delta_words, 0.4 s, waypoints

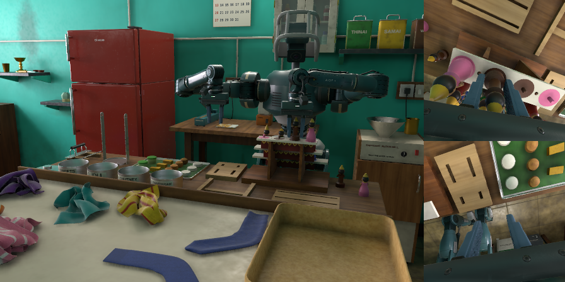R 15 264 1567, 0 100 0, -94 0 35, 42. L 310 271 1320, 0 100 -1, -98 0 19, 34. Base. Camera 475, 0 22 98, 100 -1 0

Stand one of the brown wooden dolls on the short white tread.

R right 1 away 1 ccw 1 L down 1 tipaway 1 open 15 B500500500
